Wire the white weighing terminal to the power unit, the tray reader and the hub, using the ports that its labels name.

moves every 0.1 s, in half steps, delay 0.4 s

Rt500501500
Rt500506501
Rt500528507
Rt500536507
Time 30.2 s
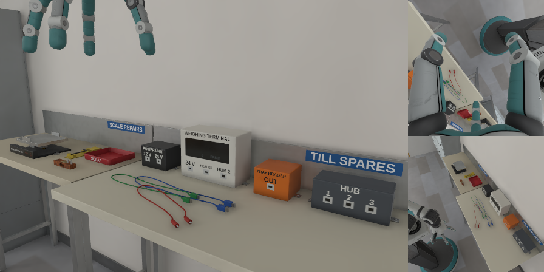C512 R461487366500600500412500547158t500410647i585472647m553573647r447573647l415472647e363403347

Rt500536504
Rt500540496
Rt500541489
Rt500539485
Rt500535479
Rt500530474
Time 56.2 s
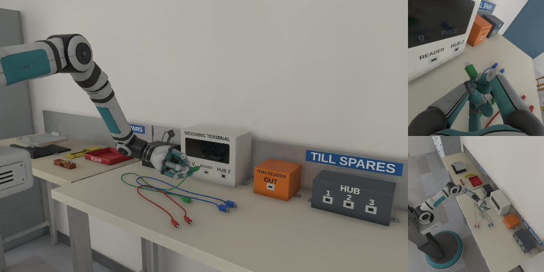C512 R488585517593533484470543415017t500530594i496501629m506503640r489505645l516506613e408485465

R512520523490488501500
R516518523496494500500
R513514515
R509508507
hold
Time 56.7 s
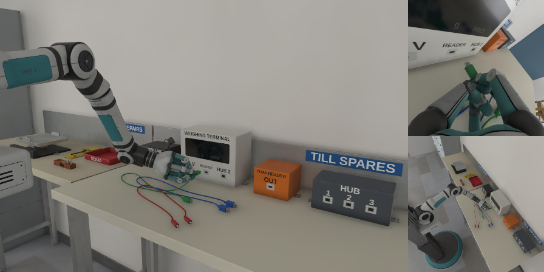C512 R490591524595531497489525404017t500530594i496501629m506503640r489505645l516506612e409490466

hold
hold
hold
hold
hold
hold
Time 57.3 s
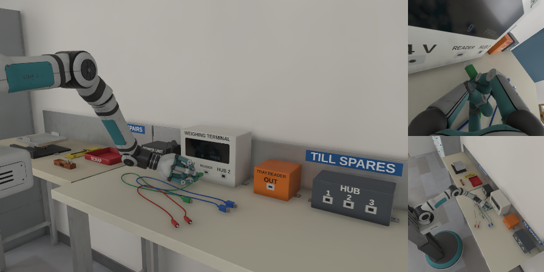C512 R492594527595531498490524403017t500530595i496501629m506503640r489505645l516506612e410496466

hold
R504498504500500502500
R507500509500502504500
R511500515503502506500
R514498519503502506500
R511496515500502504500
R507498507
R504500504
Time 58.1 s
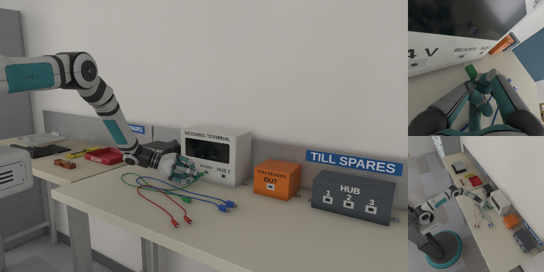C512 R493594529594533497489524403017t500530594i496501629m506503640r489505645l516506612e410497466

R504498504
R505496506
R505496508
R505496508
hold
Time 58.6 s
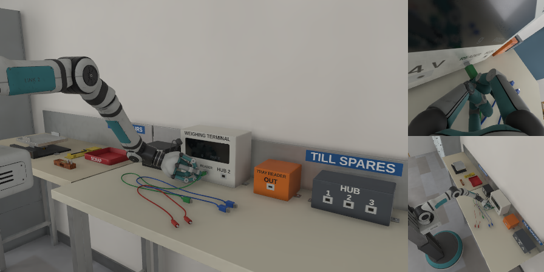C512 R495595532593535497487524404017t500530594i496501629m506503640r489505645l516506612e411500467

Rr513494493
R504498504
R504498504502498500500
R504496504502490500500
R504496502502484500500
R504496502504480498500
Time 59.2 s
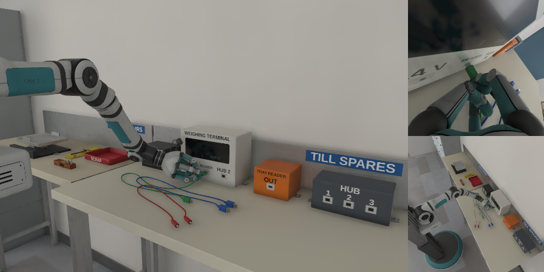C512 R495594533593535496487523404017t500530594i496502629m506504641r489506645l516506612e411501467

R502496502504480498500
hold
hold
hold
R505496508
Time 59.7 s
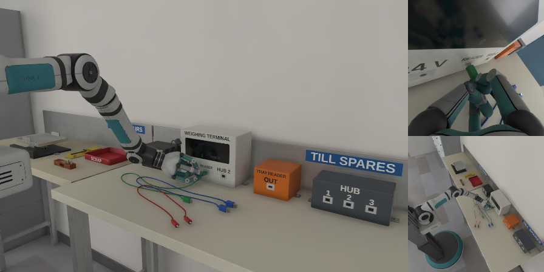C512 R496595533594535505496525403018t500530594i496502629m506505641r488506646l516506612e412497466

R505494512
R507494515
R510494519
R509494515
R509494513502496500500
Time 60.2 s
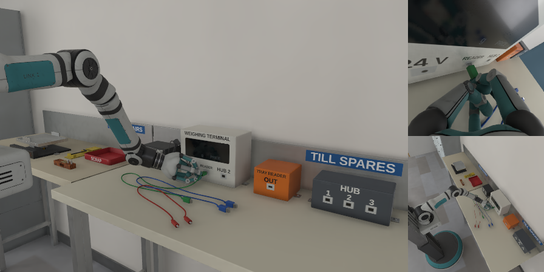C512 R495595533593534509500525403018t500530595i496502629m506505641r488506646l516506612e412495466

hold
hold
R511494513
R514494517
R514492519
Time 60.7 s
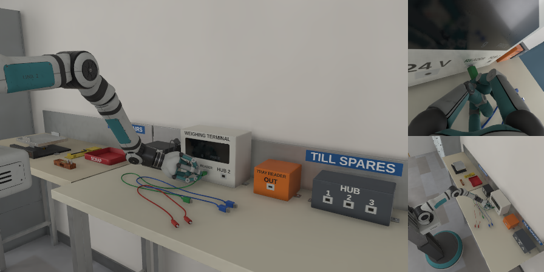C512 R495594534593534509500525403020t500531594i496502629m505508641r487508646l516506612e412496466

R516492521
R514494517
hold
hold
hold
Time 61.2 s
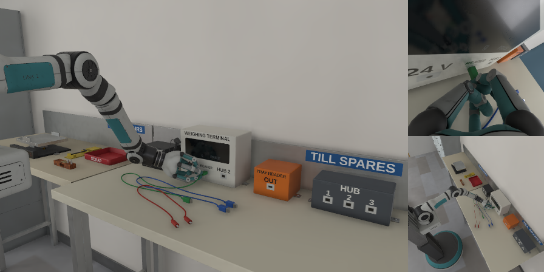C512 R496594535593535509500525403021t500530594i496502629m505509641r487509647l516506612e412497466

R509496511
R509498505
R506500499
R503502494
R501500492
R499500494m484491487r513494493
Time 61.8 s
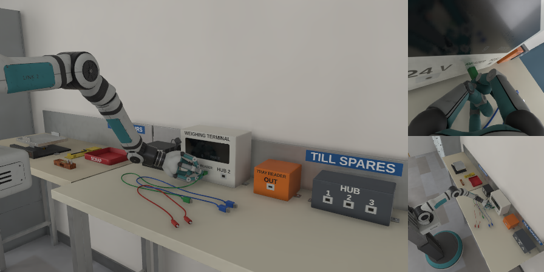C512 R496594535593535509500525403022t500530594i496502629m505509642r488510647l516506612e412497466

R500498496m483492488
Rm483493488r513496494
hold
hold
R502496504
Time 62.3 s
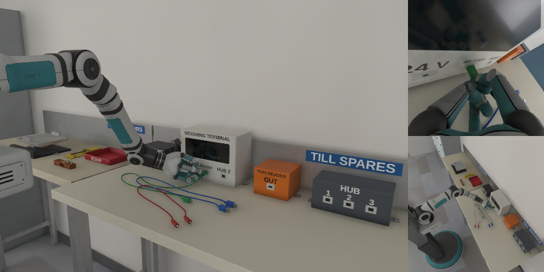C512 R496594534593534510501525403018t500530594i496502629m506505641r489505645l516506612e413495465

R503496510
hold
hold
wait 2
Rm499503498r498505499
Rm505507500r494507500
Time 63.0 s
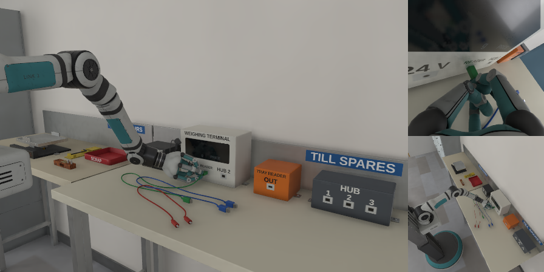C512 R496594534593534510501525403018t500530594i496502629m505506641r488506646l516506612e413496465

Rm506507500r494507500
Rm507506499r493507499
Rm507507499r496506500
R502496496m505507504r501504501
Rm501503504r504502501
Rm498499503r505500501
Rm498499502
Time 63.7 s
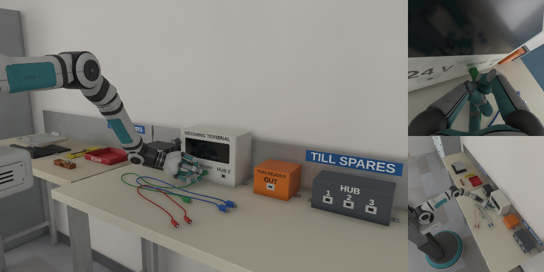C512 R497594536593534511502525403030t500530594i496502629m511513641r482514645l516506612e412496466

Rm499500502r503500500
Rm500501502r502500500
hold
R500498498m500500501
R492494499
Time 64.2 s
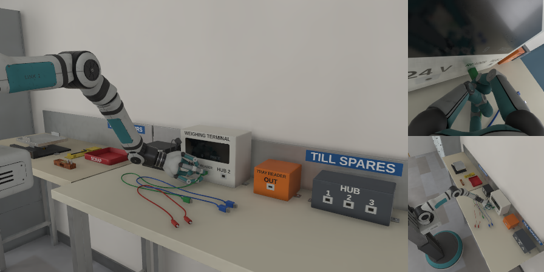C512 R497594535593534511502526403035t500530594i496502629m514518644r484518646l516506612e413496465

R482488500
R470484501
R464480501
R471474487502504502500
R483472469508508501500
R498472460516518503500
R506474461520526502500
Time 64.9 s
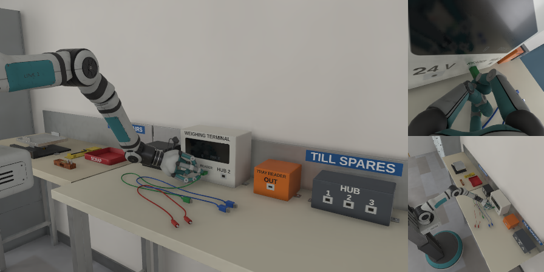C512 R493592536593534511502526403035t500530594i496502629m513518647r486519647l516506612e411494466

R511478465524528504500
R513482467526528504500
R517484466524530502500
R519486468524530502500
R519488468524530504500
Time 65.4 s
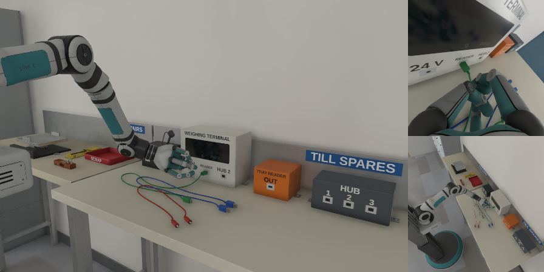C512 R489586529594535503490535407035t500530594i496502629m513518647r486518647l516506612e408486465

R519488468526528504500
R519490468526528502500
R519492468524528502500
R519494470524530504500
R521494470524530504500
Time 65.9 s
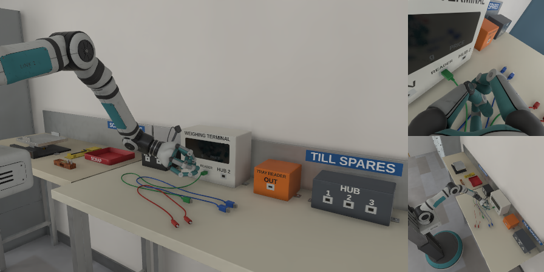C512 R493582520591538487466555423035t500530594i496502629m513518647r486518647l516506612e411484464

R521496468526528504500
R521496468526528504500
R521496470524528504500
R521498470524528504500
R519500468524528502500
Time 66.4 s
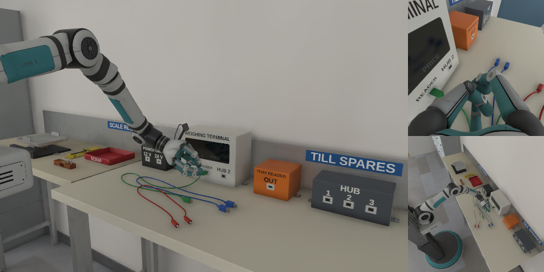C512 R498581512585545473448569450035t500530594i496502629m513518647r486518647l516506612e414482462

R521500468526530502500
R521504468526530504500
R521504468524528504500
R519506468524528504500
R519508470524528504500
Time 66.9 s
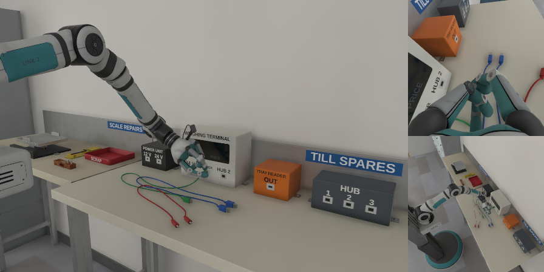C512 R503581504576555464437575482035t500530594i496502629m513518647r486518647l516506612e419480458

R517512470524528504500
R517516470524528502500
R516518472522524502500
R512518477518520502500
R508520483512514503500
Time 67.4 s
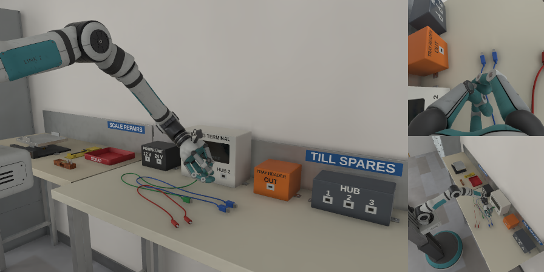C512 R508583497565564460434574514035t500530595i496502629m513518647r486518647l516506612e425479455

R507522487508508501500
R503518492
R500512496
hold
R500500498
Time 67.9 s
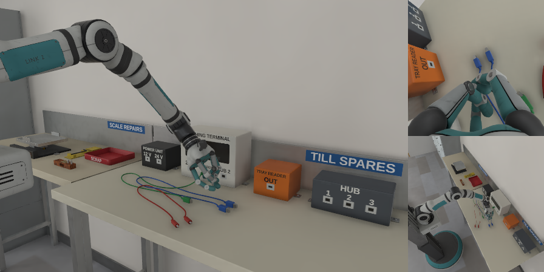C512 R512589491554574460439567543035t500531594i496502629m513518647r486518647l516506612e430479451

hold
hold
hold
R505502493500502500500
R513506489500504500500
R521512484500506500500
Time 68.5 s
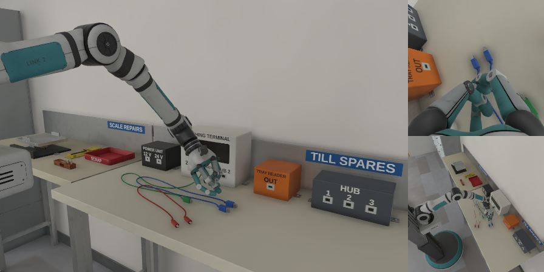C512 R512592490553575460440567544035t500530594i496502629m513518647r486518647l516506612e431481451

R524514480500506500500
R522514480500506500500
R517508486500506500500
R509512491
R505514493
R503514494
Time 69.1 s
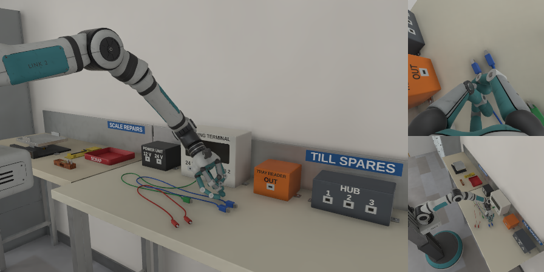C512 R516595487552575458442567546035t500530594i496502629m513518647r486518647l516506612e433484451

R503510494
R503508494
R502506496
hold
hold
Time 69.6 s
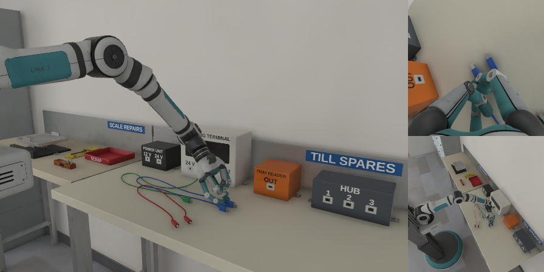C512 R519598485550575457443567548035t500530594i496502629m513518647r486518647l516506612e435488450

Rr501503502
hold
Rm494493500r507494500
Rm489487492r508492498
Rm488485489r508491497
Rm487486488r509489494
Rm485489487r511489492
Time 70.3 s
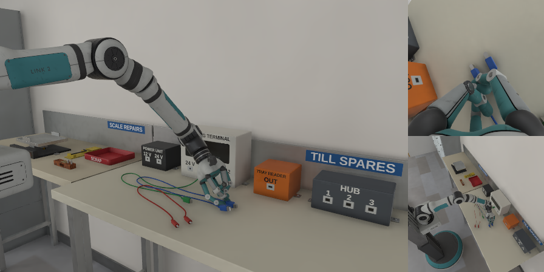C512 R519599484550575457443566548033t500530594i496502629m514517646r487517647l516506612e436489450

Rm483492487r511492493
Rm482493487
hold
R500498498
Rr512494494
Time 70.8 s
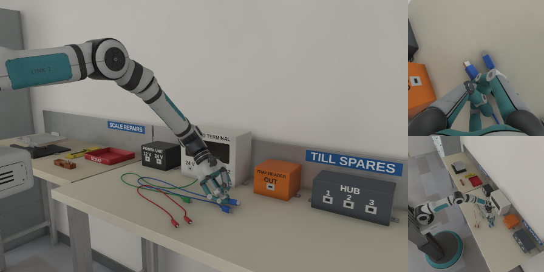C512 R519600484550575457443566548017t500530594i496502629m507503640r490507646l516506612e436490450

hold
hold
R500492498
R500484498
R500476498
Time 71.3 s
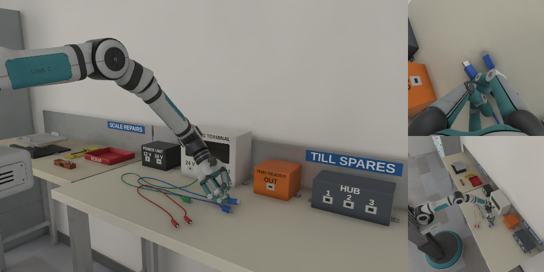C512 R519600484551575457443567548017t500530594i495501629m506503640r490506646l516506612e436490450

R500472498
R500472498
R498472498
R498482498
hold
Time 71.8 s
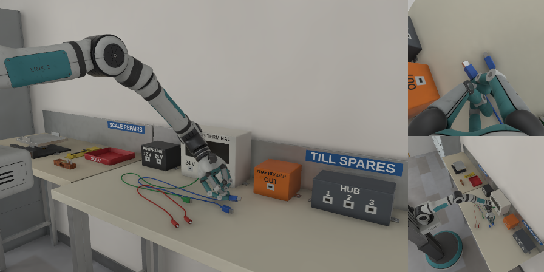C512 R520597484551575457443567548017t500530595i495501629m506503640r490506646l516506612e436488450

R500498498
hold
R500494498
R498480502498494500500
R494468505494490499500
R491466509486482499500
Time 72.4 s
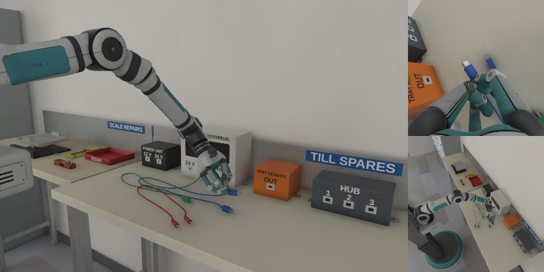C512 R519593484551575457443567548017t500530594i495501629m506503640r490506646l516506612e435484449

R489474513480474500500
R489480515480470500500
R487486515478468502500
R487488515478468502500
R485490515478470500500
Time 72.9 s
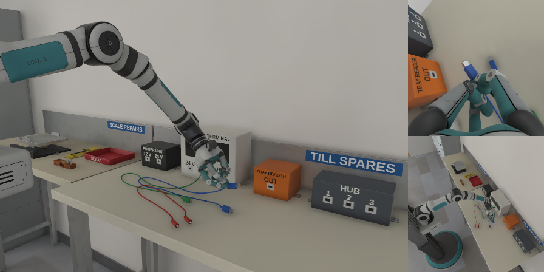C512 R518587486555572457439570537017t500530594i495501629m506503640r490506646l516506612e433480449

R486492517480470500500
R485496515480470500500
R487496515478470500500
R485498515478470500500
R485500515478470500500
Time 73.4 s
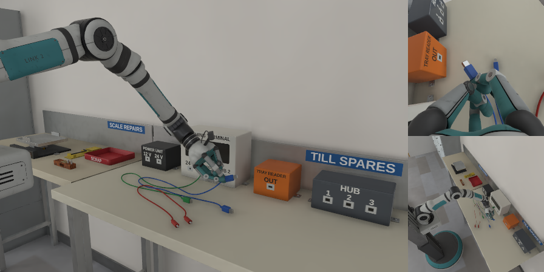C512 R515584491566564461432573504017t500530594i495501629m506503640r490506646l516506612e429478452

R485502515480468500500
R488502517480468502500
R488502517478470502500
R487504515478470500500
R488504517480470500500
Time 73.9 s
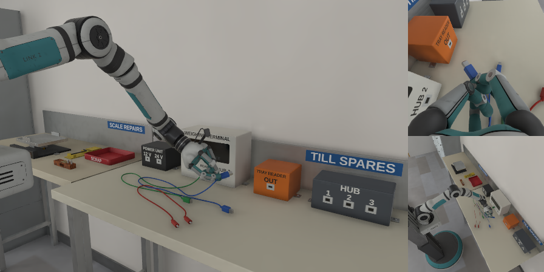C512 R512583496576557469435570470017t500530594i495501629m506503640r490506646l516506612e425477454

R488506517480470500500
R488506517478470500500
R490510517478468502500
R492510521480468502500
R492514523480470500500
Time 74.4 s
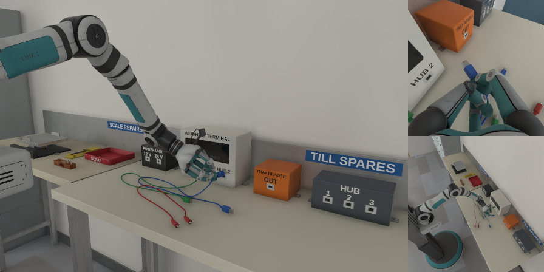C512 R509584501583553480447561440017t500530594i495501629m506503640r490506646l516506612e422476455

R494518525480470500500
R498518526482474502500
R504520524484478501500
R508520523490486501500
R512518523
